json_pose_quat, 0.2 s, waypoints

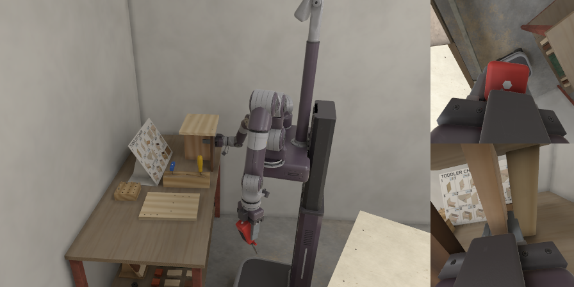R 553 -464 909, 98 17 0, 17 -98 0, 22. L 90 477 1033, 0 1 -100, 77 -64 0, 46. Base. Camera -50 1461 1908, 24 -86 -45, -96 -26 0
{"right": {"position": [0.553, -0.464, 0.909], "rotation": [0.061, -0.704, -0.061, -0.705], "gripper": 0.022}, "left": {"position": [0.090, 0.477, 1.033], "rotation": [0.002, -0.905, -0.426, -0.002], "gripper": 0.046}, "base": [0.000, 0.000, 0.000]}

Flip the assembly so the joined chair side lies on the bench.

{"right": {"position": [0.553, -0.465, 0.910], "rotation": [0.062, -0.703, -0.062, -0.706], "gripper": 0.000}, "left": {"position": [0.089, 0.477, 1.030], "rotation": [0.002, -0.905, -0.426, -0.003], "gripper": 0.036}}
